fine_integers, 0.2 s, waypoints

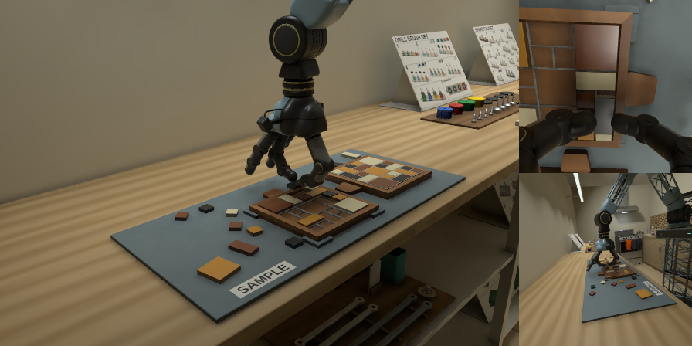R 752 0 49, 0 0 -100, 95 -30 0, 14, tips 0 -22 158, 30 116 164, 0 16 160, -30 116 164. Camera 378 738 376, 50 -79 -35, -85 -52 -3
75179,-30,4859,25303,18555,44,1435,0,-2159,15797,3034,11611,16392,0,1607,16022,-3034,11583,16405

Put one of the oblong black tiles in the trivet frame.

75156,-216,4142,25221,18666,41,0,0,-1966,15717,3034,11603,16400,0,1321,15904,-3034,11548,16430
